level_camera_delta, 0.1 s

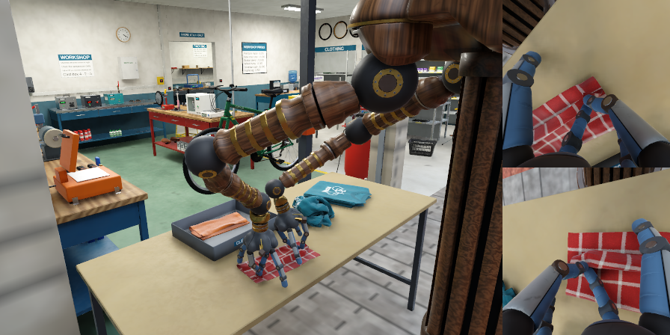R 190 759 1299, 37 93 -6, -92 38 13, 0, tips 0 -8 178, 116 0 177, -2 9 179, -116 0 177. L 18 763 1126, 0 100 -1, -69 -1 -72, 0, tips 0 5 178, 116 0 177, -11 -4 181, -115 0 177. Base. Camera 789, -1 29 96, 100 3 0

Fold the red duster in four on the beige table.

R501500499t500516487i508500496m502472477r493500496 L501500500500500500500t500485487i509500495m506530476r493500497 B500500500
